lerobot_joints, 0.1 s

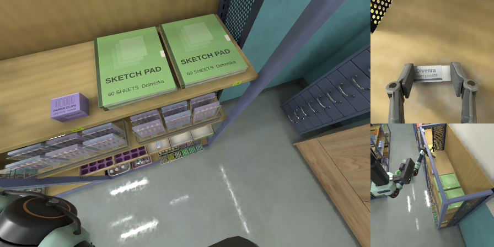R joints -46 77 47 -13 -86 -164, 566 519 1058, 58 29 -77, 45 -90 0, 54. Torso joints 179. Base. Camera 253 -18 1355, 34 -12 -93, -32 -95 0
{"j1.pos": -46.3, "j2.pos": 76.9, "j3.pos": 47.0, "j4.pos": -12.8, "j5.pos": -85.8, "j6.pos": -163.6, "grip.pos": 56, "t1.pos": 179.1, "forward.pos": 0.0, "left.pos": 0.0, "turn_left.pos": 0.0}

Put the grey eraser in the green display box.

{"j1.pos": -47.2, "j2.pos": 76.9, "j3.pos": 50.5, "j4.pos": -13.4, "j5.pos": -89.5, "j6.pos": -163.9, "grip.pos": 46, "t1.pos": 179.0, "forward.pos": 0.0, "left.pos": 0.1, "turn_left.pos": 0.0}
